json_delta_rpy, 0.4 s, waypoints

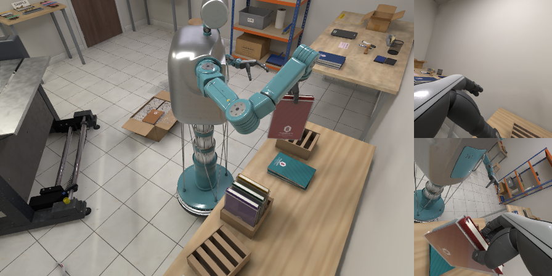R 384 -327 487, 21 -20 -96, 1 98 -20, 18, tips 15 31 124, 24 64 125, 6 64 125. L 336 207 293, 47 -78 -41, -88 -35 -33, 96, tips 15 12 123, 21 -106 124, 4 -106 125. Base. Camera 50 -1170 1093, -2 72 -70, 100 1 -2

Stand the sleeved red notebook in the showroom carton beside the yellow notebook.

{"right": {"position": {"x": -49.3, "y": -70.5, "z": 20.0}, "rotation": {"roll": -2.5, "pitch": 2.4, "yaw": -17.9}, "grip": 0.03, "thumb": {"thumb_x": 0.7, "thumb_y": 22.0, "thumb_z": -8.0}, "index": {"index_x": -1.5, "index_y": -10.9, "index_z": -3.0}, "middle": {"middle_x": -0.2, "middle_y": -10.6, "middle_z": -4.1}}, "left": {"position": {"x": -0.2, "y": 0.1, "z": 0.2}}, "base": {"forward": 0.1, "left": 0.4, "turn_left": 0.0}}
